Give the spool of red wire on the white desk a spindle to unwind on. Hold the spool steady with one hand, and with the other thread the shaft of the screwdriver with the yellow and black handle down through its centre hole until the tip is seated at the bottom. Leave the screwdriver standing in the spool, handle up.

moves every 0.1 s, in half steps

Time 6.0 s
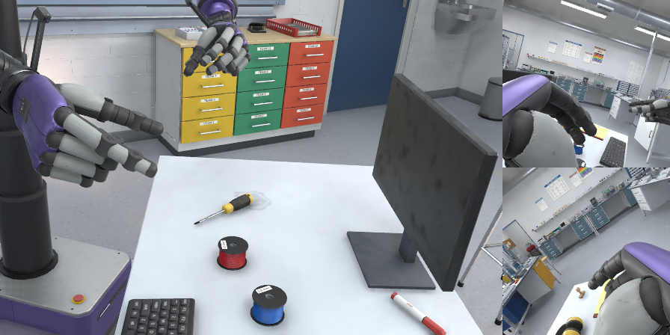C526 R464586446594533509510497401106t526492718i526672720m511576630r483570616l463568605e274597498 L470591599455546424434540563056t526460717i541377719m511378719r483430616l463431604e445519778

L425484468504542499500e574422397
L429484470504540499500
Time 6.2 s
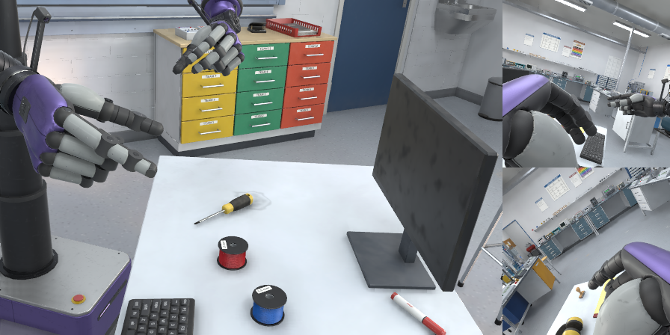C526 R464586446594533509510497401106t526492718i526672720m511576630r483570616l463568605e274597498 L462590597445547431444540572056t526460717i541377719m511378719r483430616l463431604e451512771

L435484471504536499500
L446486475504530499500
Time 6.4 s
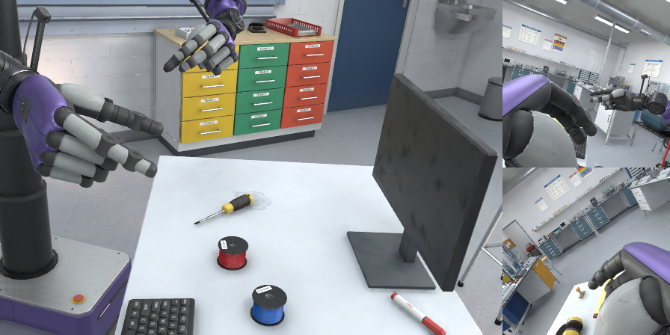C526 R464586446594533509510497401106t526492718i526672720m511576630r483570616l463568605e274597498 L455589594437547438453539579056t526460717i541377719m511378719r483430616l463431604e456507763

L459490481502524500500
L476494489
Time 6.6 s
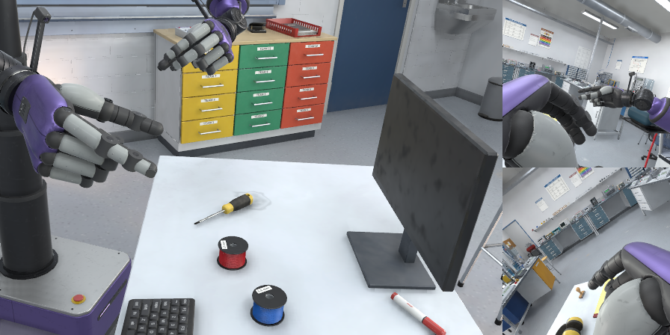C526 R464586445594533509510497401106t526492718i526672720m511576630r483570616l463568605e274597498 L452588593432547443459539582056t526460717i541377719m511378719r483430616l463431604e459503758

hold
hold
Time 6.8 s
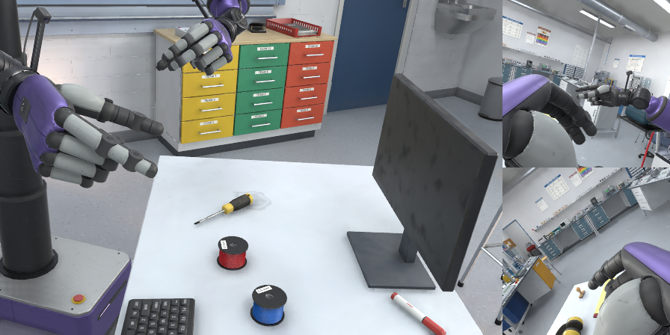C526 R464586446594533509511497401106t526492718i526672720m511576630r483570616l463568605e274597498 L451588593432547444459539583056t526460717i541377719m511378719r483430616l463431604e459503756

hold
hold
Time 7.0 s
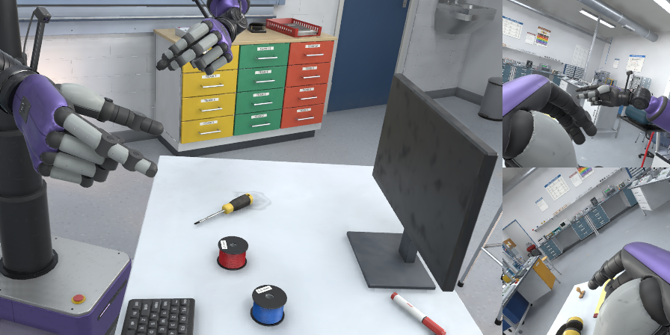C526 R464586446594533509510497401106t526492718i526672720m511576630r483570616l463568605e274597498 L451588593432548444459539583056t526460717i541377719m511378719r483430616l463431604e459502756

hold
L496498499
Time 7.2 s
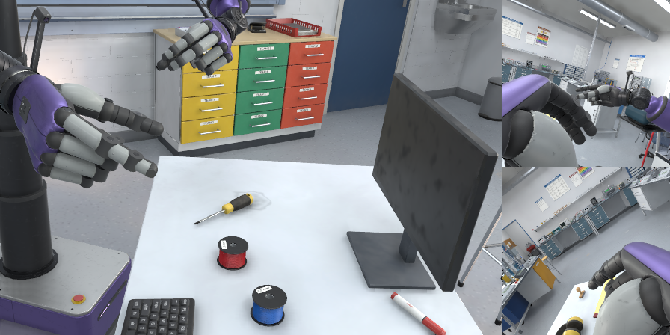C526 R464586446594533509511497401106t526492718i526672720m511576630r483570616l463568605e274597498 L451588593432547444459539583056t526460717i541377719m511378719r483430616l463431604e459502756

L494496499
hold
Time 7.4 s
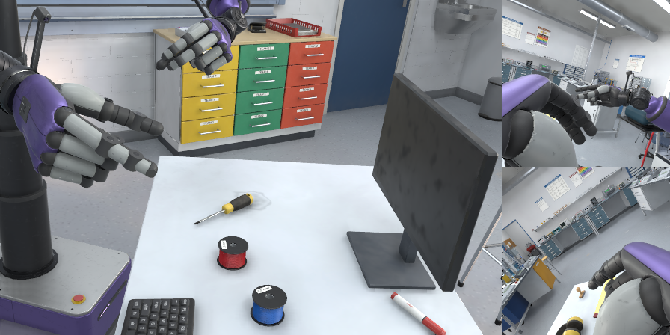C526 R464586446594533509511497401106t526492718i526672720m511576630r483570616l463568605e274597498 L451588593432547444459539583056t526460717i541377719m511378719r483430616l463431604e459502756

hold
hold
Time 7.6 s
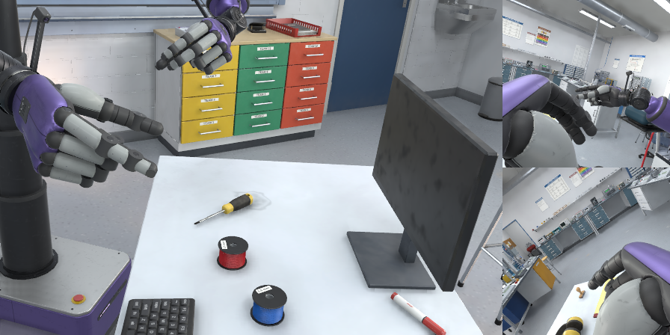C526 R464586446594533509511497401106t526492718i526672720m511576630r483570616l463568605e274597498 L451588593432548444459539583056t526460717i541377719m511378719r483430616l463431604e459502756

R509514535t500505500i500495500 L519524489505496495500
R520530570t500512500i500489500e547530558 L541548476513490490500
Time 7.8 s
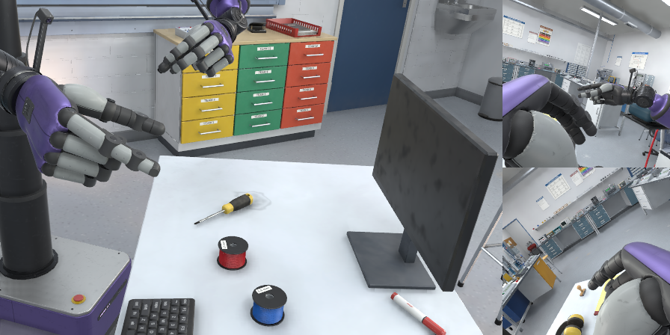C526 R465588450594534510511497401101t526495718i527668720m511576630r483570616l463568605e274598500 L454591591435551444458538583056t527460717i541377719m511378719r483430616l463431604e460503755

R531546591t500511500i500489500e556540585 L556562468519486489500
R535552592500500498500t500511500i500490500e559538591 L562568467520484487500
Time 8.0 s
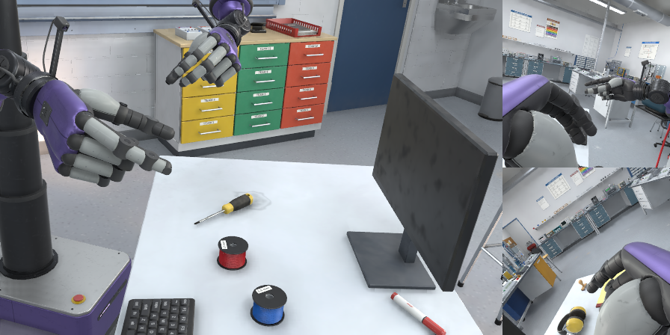C526 R469593460594534509511496401088t527503718i527660720m511576630r483570616l463568605e277602509 L461599588439556445455533583056t527460717i541377719m511378719r483430616l463431604e461503751

R535562588498498500500t500510500i500489500e556532583 L562570465520484485500
R532568582498496502500t500510500i500489500e545518548 L561570463520484483500
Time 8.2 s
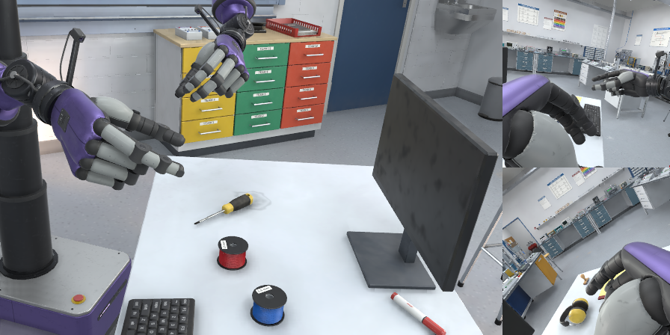C526 R472600469594534509511495401078t527510718i527653720m511576630r483570616l463568605e281605519 L468607584444563446453529583056t527460717i541377719m511378719r483430616l463431604e462503746

R531576576499492504500t500510500i500491500e538508511 L561570463522482483500
R531582566499490506500t500505500i500496500m500500499r499501498l500500499e537502489 L563570463522480483500
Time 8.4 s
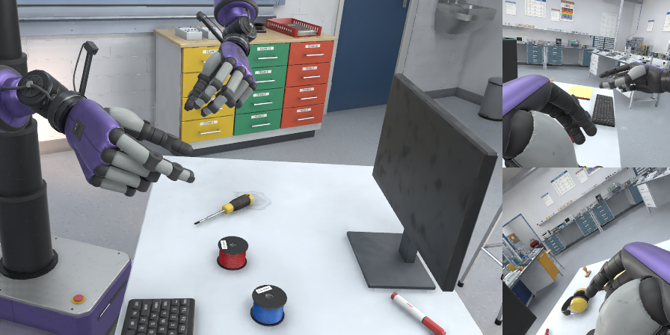C526 R476609477593536510514494401070t527516718i527648720m511576630r483570616l463568605e282606523 L475615580449569449450525583056t527460717i541377719m511378719r483430616l463431604e463504740

R530590554499488508500t499500500m500501500r499500500e539500478 L561570461522480481500
R528592544497488510500t500501500i500497500e541500478 L561570461522482481500
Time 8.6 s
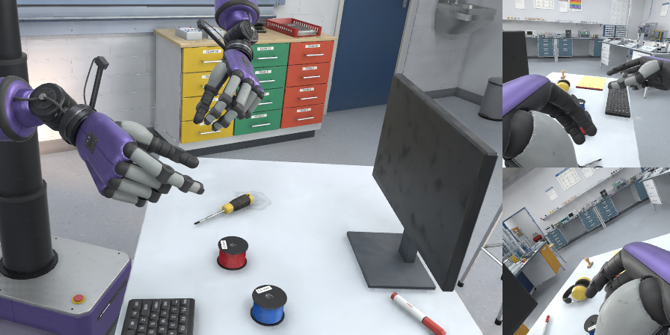C526 R480619483591539513517493402070t526515718i527647720m511576629r482570615l463569604e284606523 L482623576456575451446521582056t527460717i541377719m511378719r483430616l463431604e464505733

R525598533496486513500t500511499i500488499m500500496r500501497l501500497e544500470 L561570461520482481500
R523602523494484513500t500501500i500499500m500499500r500501500l501500500e545496457 L563570461520480481500
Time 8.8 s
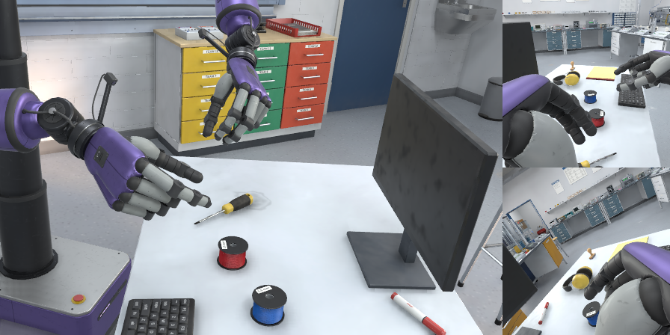C526 R483630487589543517522492403060t527522718i527640719m511576627r482570614l463569602e286606523 L490632572462581455443518580056t527460717i541377719m511378719r483430616l463431604e465507726

R520600513494484515500t500499500m500500501r500500501e545494445 L561572463522480481500
R517590506494486515500m500500503e549492443 L559570461522482481500
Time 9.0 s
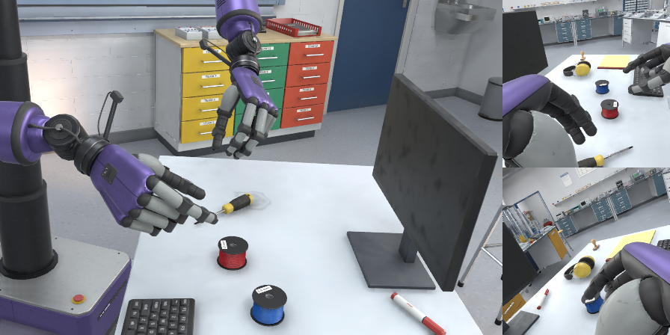C526 R485641489586547521528490405066t526518718i527645720m511576629r483570615l463568604e289606520 L497640569468586459439515578056t527460717i541377719m511378719r483430616l463431604e465508717

R510574501496488513500l500500501 L557566462520482481500
R508556497495490511500 L552560466518484481500
